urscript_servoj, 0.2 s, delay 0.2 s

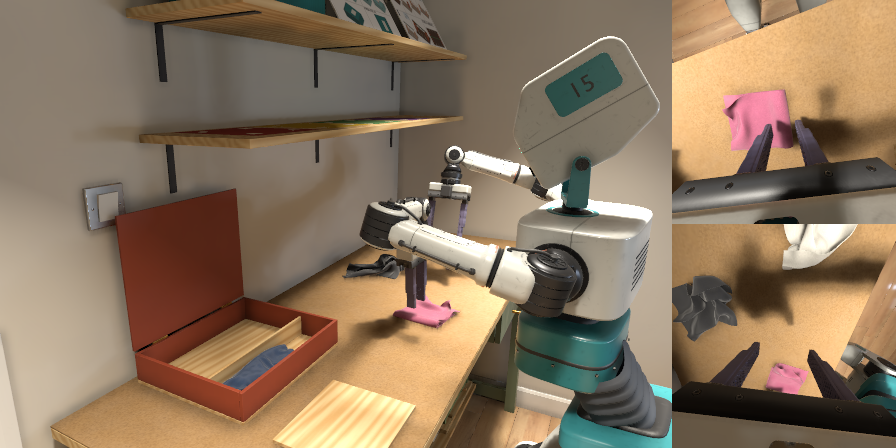R joints 107 50 -90 74 111 -101 -72, 515 -305 171, -4 24 -97, -99 -16 0, 89. L joints 105 15 -100 93 105 -80 77, 437 0 67, 0 -7 -100, -3 100 -7, 42. Torso joints 254. Base. Camera -179 1092 596, 62 -75 -25, -77 -63 -1
servoj([1.8632, 0.8806, -1.5716, 1.2872, 1.9334, -1.7660, -1.2551]) # right
rq_move(78) # right
servoj([1.8276, 0.2654, -1.7398, 1.6223, 1.8336, -1.3925, 1.3453]) # left
rq_move(172) # left
set_torso([0.254])
set_base([0.000, 0.000, 0.0000])

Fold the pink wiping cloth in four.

servoj([1.8196, 0.2622, -1.7444, 1.6202, 1.8271, -1.3888, 1.3471]) # left
rq_move(171) # left
set_base([0.000, 0.000, 0.0004])
